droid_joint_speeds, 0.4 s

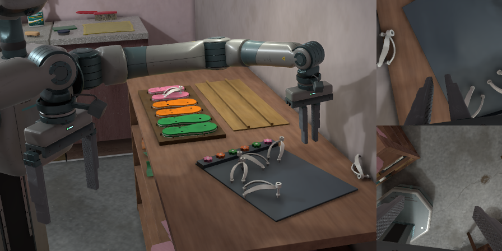R joints 120 56 -96 120 -66 98 -115, 474 -291 250, 0 0 -100, 0 -100 0, 128. L joints 89 52 -81 71 -98 97 153, 705 495 107, 5 7 -100, -71 -70 -9, 22. Torso joints 623. Base. Camera 1112 -925 753, -47 80 -38, 87 49 -3

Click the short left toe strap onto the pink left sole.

[0.00, 0.00, 0.00, 0.00, 0.00, 0.00, 0.00, 0.00, -0.03, -0.10, -0.18, 0.10, -0.57, -0.33, -0.24, 0.83, 0.000, 0.000, 0.000, 0.000]
